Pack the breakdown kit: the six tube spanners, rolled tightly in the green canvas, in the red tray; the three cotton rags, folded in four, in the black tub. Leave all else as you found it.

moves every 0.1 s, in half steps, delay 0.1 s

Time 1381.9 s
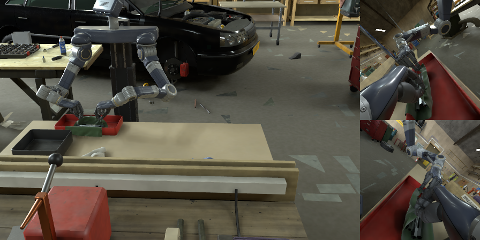C525 R355718713535594498593465494000t516543624i523553624m506547625r490543556l478542551e306708782 L386719711466594502594534495000t513456623i523445625m502447625r490457556l478458551e481700757

R500494497 L500494497500500503500
R498494496500500497500 L501494496499500504500
R498494496500498497500 L501494496
R500494494500498497500 L501492496502500504500
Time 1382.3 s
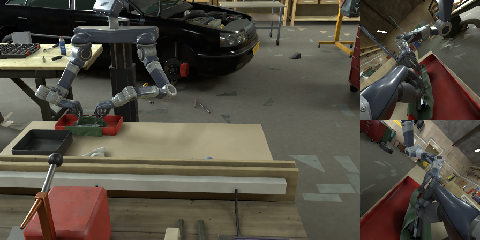C525 R355717712537593498593463494000t516543624i523553624m506547625r490543556l478542551e306707781 L386718709463593502593537495000t513456623i523445625m502447625r490457556l478458551e480700757

R500494494500500497500 L501494496502502504500
R498494496498500496500 L503496494500502503500
R498496496498500496500 L501494496499500504500
R500496494500500497500 L501494496
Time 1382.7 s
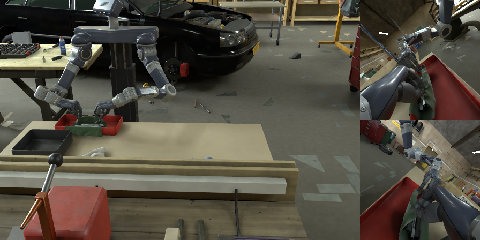C525 R354717710540592498592460495000t516543624i523553624m506547625r490543556l478542551e306706780 L386717708460592503592540494000t513456623i523445625m502447625r490457556l478458551e480700757

R500496494500500497500 L501496493500500503500
R500496494500500497500 L501496493500500503500
R500496494501500496500 L501496496499500504500
R500496494498500496500 L501496496499500504500
